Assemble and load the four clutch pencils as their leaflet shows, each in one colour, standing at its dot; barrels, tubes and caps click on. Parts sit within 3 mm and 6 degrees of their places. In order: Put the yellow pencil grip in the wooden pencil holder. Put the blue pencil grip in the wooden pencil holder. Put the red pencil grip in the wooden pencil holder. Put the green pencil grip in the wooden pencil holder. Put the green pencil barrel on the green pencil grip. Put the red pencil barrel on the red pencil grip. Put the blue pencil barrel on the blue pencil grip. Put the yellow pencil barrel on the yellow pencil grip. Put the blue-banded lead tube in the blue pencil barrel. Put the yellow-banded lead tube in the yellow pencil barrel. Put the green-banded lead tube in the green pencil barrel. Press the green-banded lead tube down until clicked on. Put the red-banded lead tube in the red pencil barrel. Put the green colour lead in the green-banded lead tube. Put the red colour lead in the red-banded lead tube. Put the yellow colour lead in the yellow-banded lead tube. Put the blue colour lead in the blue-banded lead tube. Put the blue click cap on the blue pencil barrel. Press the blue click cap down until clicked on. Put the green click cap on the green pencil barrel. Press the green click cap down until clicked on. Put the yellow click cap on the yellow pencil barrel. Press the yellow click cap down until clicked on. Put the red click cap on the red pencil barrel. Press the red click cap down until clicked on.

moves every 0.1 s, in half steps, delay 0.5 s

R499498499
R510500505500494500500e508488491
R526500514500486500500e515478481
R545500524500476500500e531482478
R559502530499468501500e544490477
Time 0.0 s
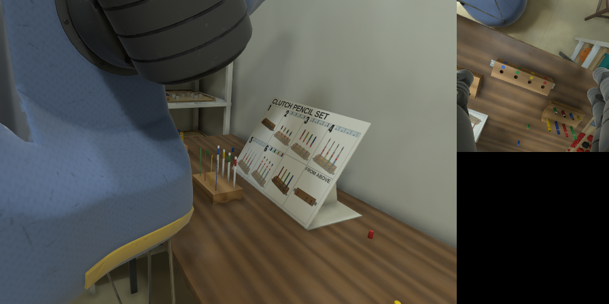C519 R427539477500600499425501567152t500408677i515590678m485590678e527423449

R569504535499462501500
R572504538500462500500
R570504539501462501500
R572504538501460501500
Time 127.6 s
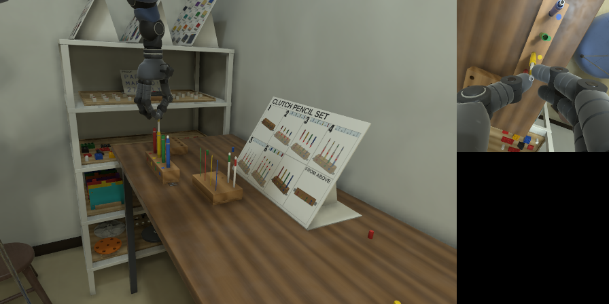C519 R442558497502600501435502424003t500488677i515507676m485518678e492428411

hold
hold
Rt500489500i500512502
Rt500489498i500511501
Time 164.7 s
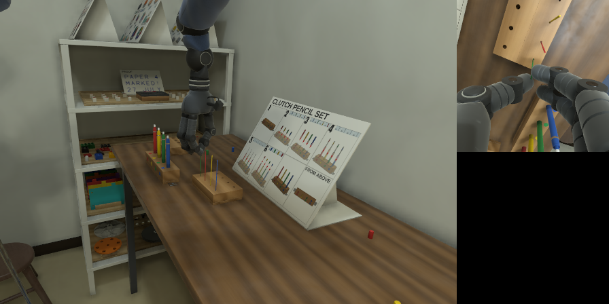C519 R481573467500600500435500424000t500490675i515507676m485516678e512441374

R497496500i500501500
R498486499t500497498i500502499
R500474497t500498499i500502500e497486487
R498462496t500499500e494478485
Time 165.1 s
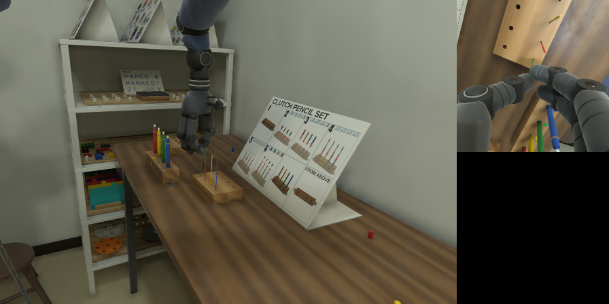C519 R481573467500600500435500424000t500491676i515505675m485516678e512441374

R496504502i500500501e504512501
Re509524508
hold
hold
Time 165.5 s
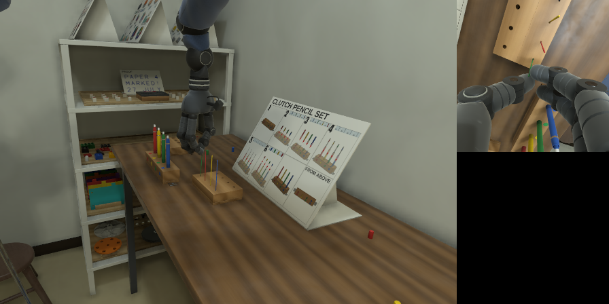C519 R481572467500600500435500424000t500490675i515506675m485516678e512439373

hold
Rt500492502i500510503
hold
Rt500493501i500509502
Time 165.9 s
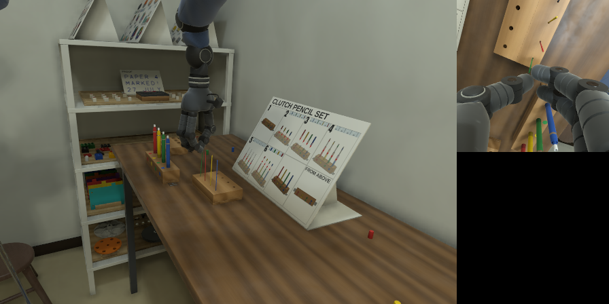C519 R481572467500600500435500424000t500490675i515507676m485516678e512440373

hold
hold
hold
hold
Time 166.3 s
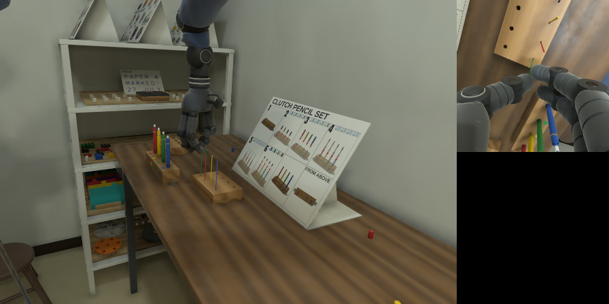C519 R481572467500600500435500424005t500486676i515511677m485516678e512440373

R501502498
R506506500
R506506500
R502502501
R497500500
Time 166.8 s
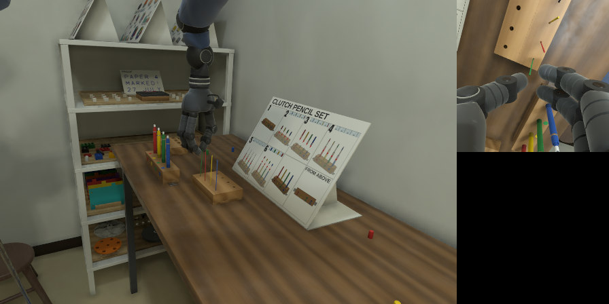C519 R481572467500600500435500424013t500482676i515517678m485516678e512440373

hold
hold
hold
Rt500509499i500489497
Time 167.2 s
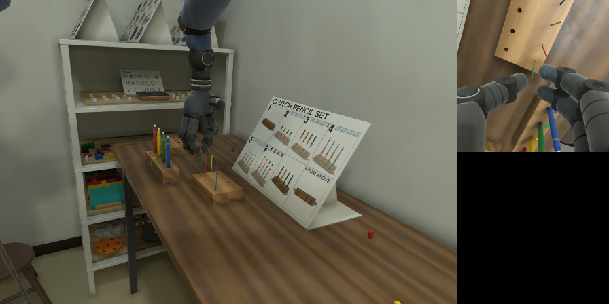C519 R482573466500600500435500424013t500482676i515517678m485516678e513441373

hold
hold
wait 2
Ri500498499
Ri500497499
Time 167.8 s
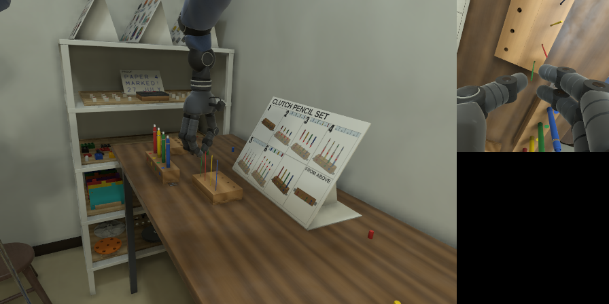C519 R482574466500600500435500424006t500486676i515512677m485516678e513441373

Rt500501500i500496499
hold
hold
R493486499t500502499i500497498
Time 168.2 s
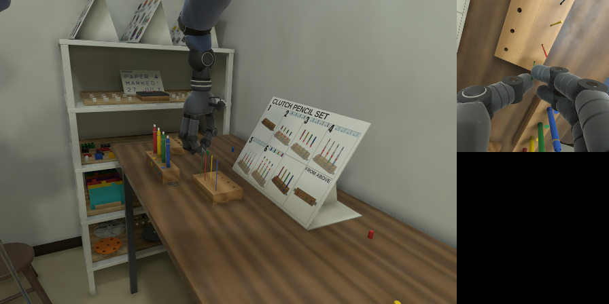C519 R482574466500600500435500424000t500490676i515507676m485516678e513441373

R490474497
R491462498
R493454499
R492448504e491472489
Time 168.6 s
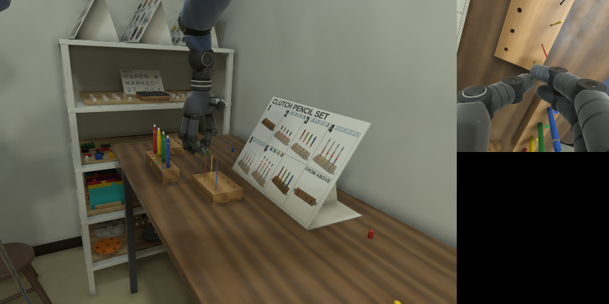C519 R482574466500600500435500424000t500490676i515506676m485516678e513441373

R484446510e487470497
R466442521e485468508
R450440531e481468526
R435434540499500502500e475462536
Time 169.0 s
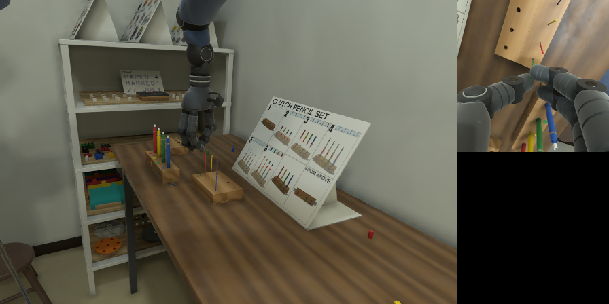C519 R481568466501600500435500424000t500490676i515505675m485516678e512438371

R429430545e471460541
R427426546e468460544
R429426545500500500500e467460543
R433432540e468464538
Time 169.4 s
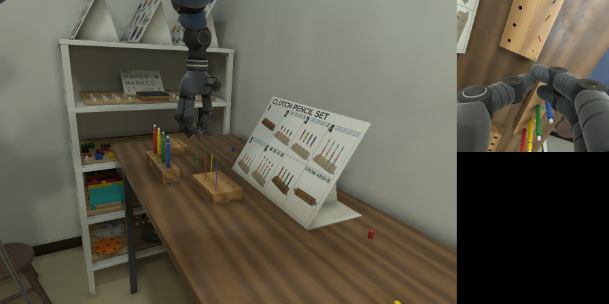C519 R477557469500600500435500424000t500490676i515505675m485516678e508430373

R441440537e470470532
R453454528e478478526
R462464523e483484520
R469478518e487492518
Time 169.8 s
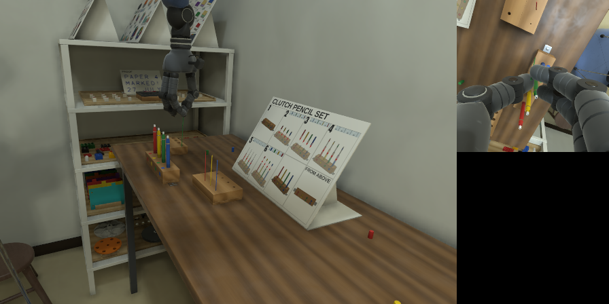C519 R463543478500600500435500424000t500490676i515505675m485516678e500421383

R474490515e493500518
R482498509e498504512
R492502504
hold
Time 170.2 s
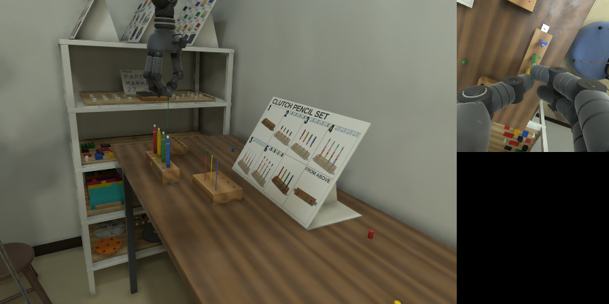C519 R452532485500600500435500424000t500490676i515505675m485516678e494415389

hold
R497498500
hold
hold
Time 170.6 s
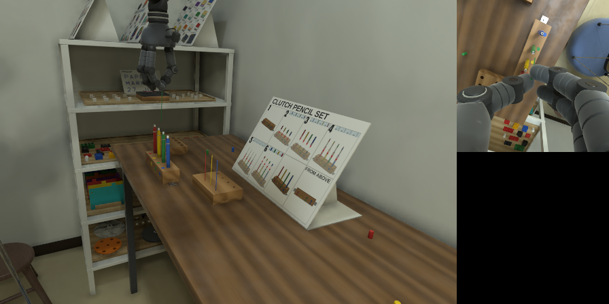C519 R448530487500600500435500424000t500490676i515505675m485516678e493414392

hold
R500510497503500500500
R501520496504500498500
R502526494505500497500
R501522496505500497500
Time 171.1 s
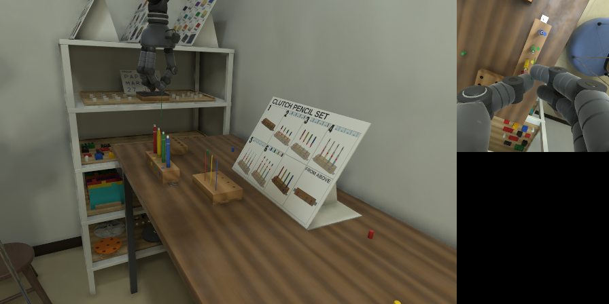C519 R448530487500600500435500424000t500490676i515505675m485516678e493414392

R500518497
R497512500
R496508502
R497508500
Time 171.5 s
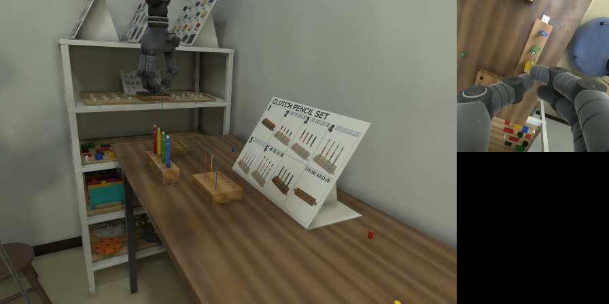C519 R449534487501600502435503424000t500490676i515505675m485516678e495417391

R497506500
R497504500
hold
hold
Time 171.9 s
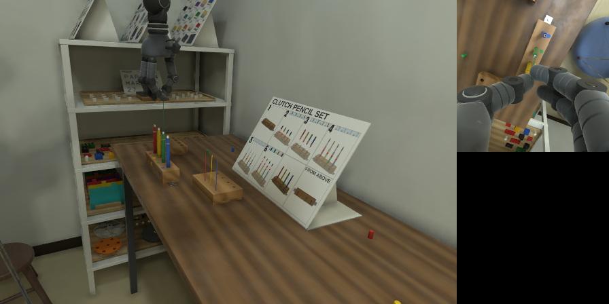C519 R449538486502600504435504424000t500490676i515505675m485516678e496419391

R497498500
hold
R497500500
R497506500
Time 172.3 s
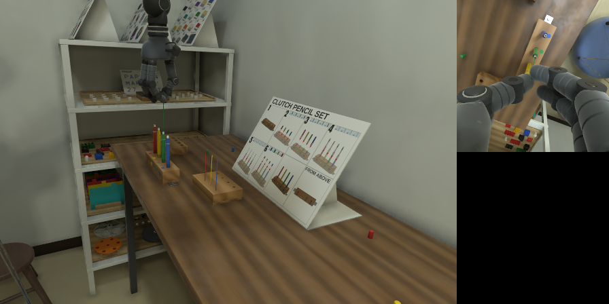C519 R449539486502600504435504424000t500490676i515505675m485516678e497420391

R496514499
R496528499e506516508
R497542500e510522513
R497556500e514534517
R494562500e517542520
R496560499e516542518
R497554500e516540516
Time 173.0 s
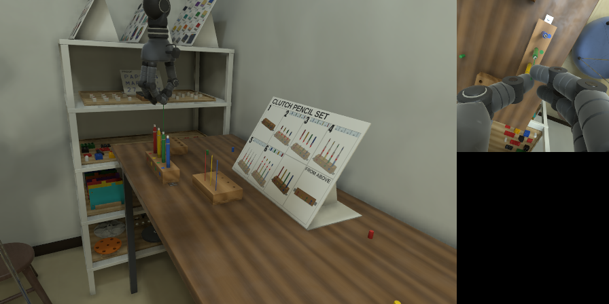C519 R449541486502600504435504424000t500490676i515505675m485516678e497421392

R497544500e511532512
R497530500
R496512499
hold
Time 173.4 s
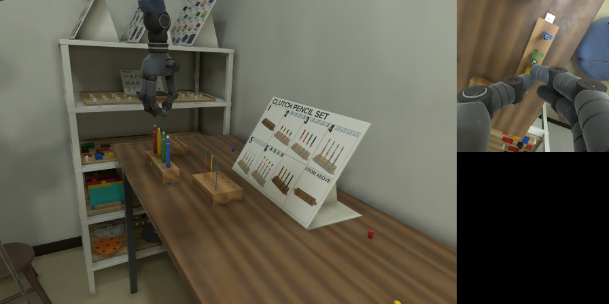C519 R449554486501600503435504424000t500490676i515505675m485516678e500428397

hold
hold
Rt500499500i500501501
Rt500499500
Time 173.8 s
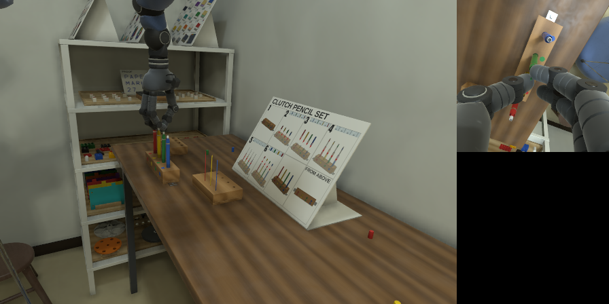C519 R449562486501600504435504424000t500490676i515505675m485516678e501433399

Rt500501500i500500499
R497498500t500499500i500501499m500502500
Rt500498500i500502500m500504500
Rt500496500i500503500
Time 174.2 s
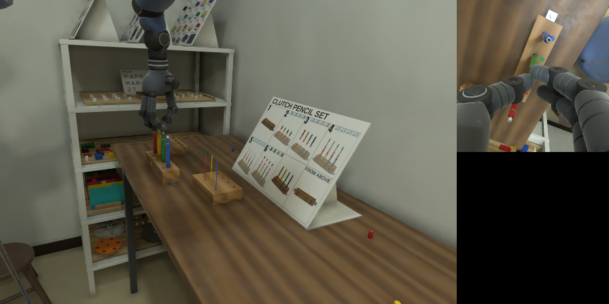C519 R449562486502600504435504424000t500490676i515505675m485516678e501433399

R497494500m500501500
R497478500t500495500i500505501m500498500
R500464500i500506502
R508460494i500506503m500498500
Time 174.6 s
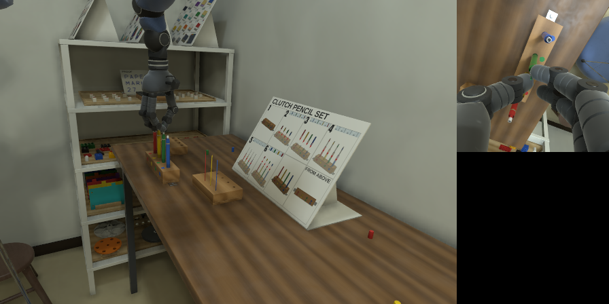C519 R449562486501600504435504424000t500489676i515507675m485517678e501433399

R517466486499500502500t500498501i500505502
R533482473497500500500
R546498463e518500450
R560508451497500500500e524506437
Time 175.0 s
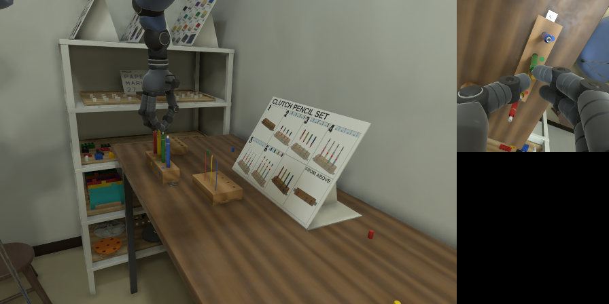C519 R449560486502600504435504424008t500484676i515511675m485519678e501431397

R570508444e528512427
R576512441497500500500e530516421
R576514441e526520425
R569516446497500500500e522520433
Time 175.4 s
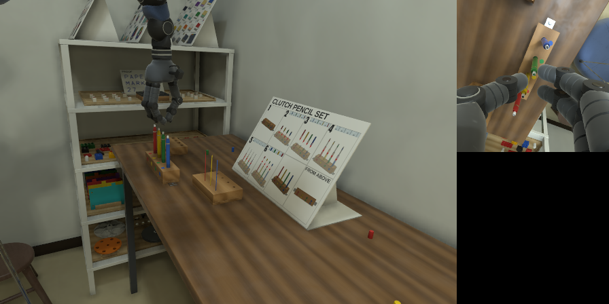C519 R454555482501600503435503424013t500482677i515516678m485517678e503429389

R560516454e518518444
R546514463
R538512470498500499500
R529516478
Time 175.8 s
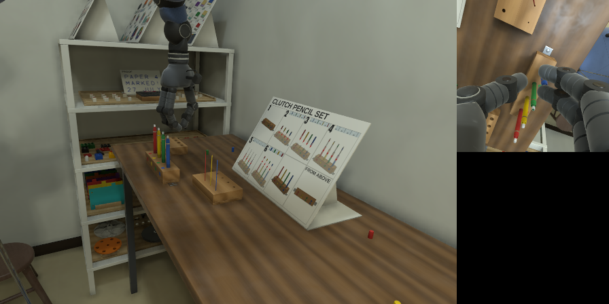C519 R472558469500600502435502424013t500481677i515516678m485517678e508432373

R520518483498500499500
R508514491
R500506497
R497502500
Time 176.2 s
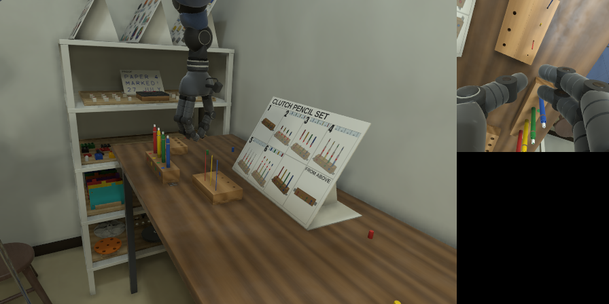C519 R482561461500600501435500424013t500481677i515516678m485517678e511435363

hold
hold
R497498500
hold
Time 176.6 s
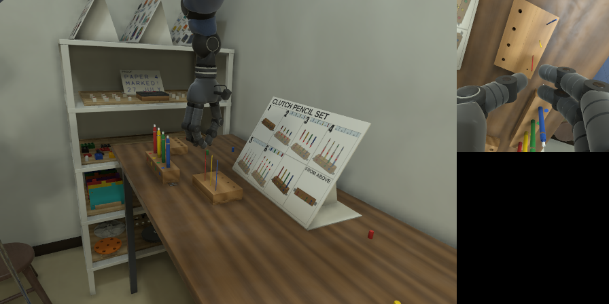C519 R486565458500600500435500424013t500481677i515516678m485517678e512437361

hold
R496508502
R496520502
R496528502
R497526503
R496522502e504514508
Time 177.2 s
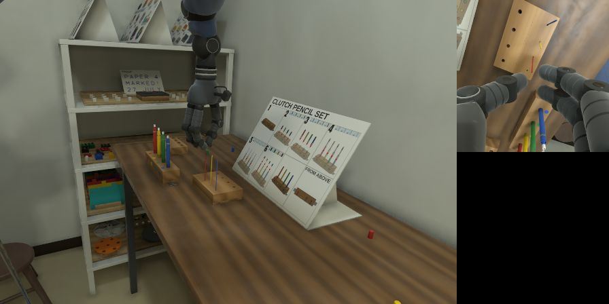C519 R486565458500600500435500424013t500481677i515516678m485517678e513437361

R496518502
R497510500
R497506500
hold
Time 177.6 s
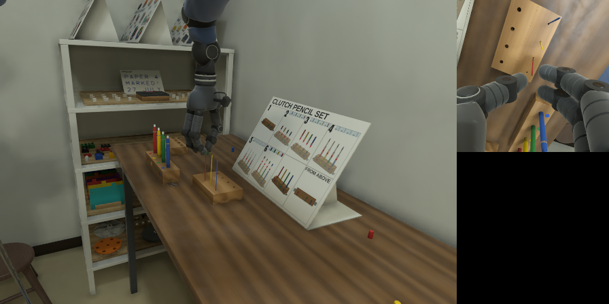C519 R486570459500600500435500424013t500481677i515517678m485517678e514440363

hold
R497496500
hold
Rt500509499i500490498
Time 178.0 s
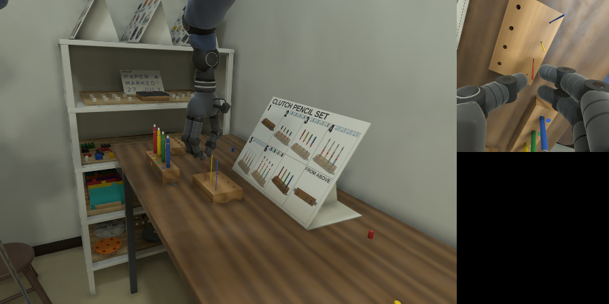C519 R486574459500600500435500424013t500481677i515517678m485517678e514442364

hold
Ri500491498
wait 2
Rt500501499i500498499
Ri500497498
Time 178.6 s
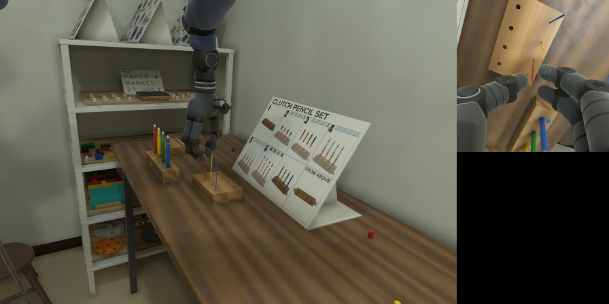C519 R486574459500600500435500424007t500486677i515512677m485517678e514442364

Ri500496498
Rt500501499
hold
Rt500502499
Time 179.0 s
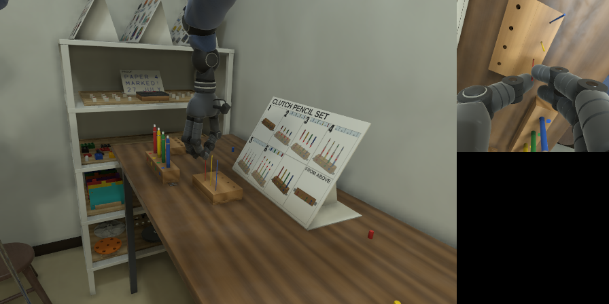C519 R486574459500600500435500424000t500490676i515507676m485517678e514442364

hold
hold
R497486497
R498472496
